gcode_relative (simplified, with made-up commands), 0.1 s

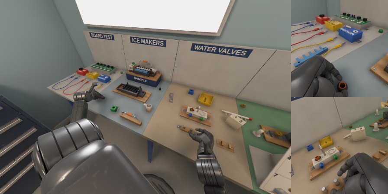R 430 47 61, 41 71 -57, 87 -50 0, 18, tips 15 23 124, 15 70 125, 6 43 75, -10 40 66, -22 39 60. L 255 730 21, 58 -4 -82, -8 -100 -1, 12, tips 15 -27 124, 15 -65 125, 6 -43 73, -10 -40 66, -21 -39 59. Base. Head 42 42. Camera 69 59 571, 52 50 -69, 67 -74 -2

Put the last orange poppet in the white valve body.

T1 G91 G1 X0.0 Y0.0 Z0.0 A0.0 B0.0 C0.0 S18.8
T2 G91 G1 X0.0 Y0.0 Z0.0 A0.0 B0.0 C0.0 S16.5
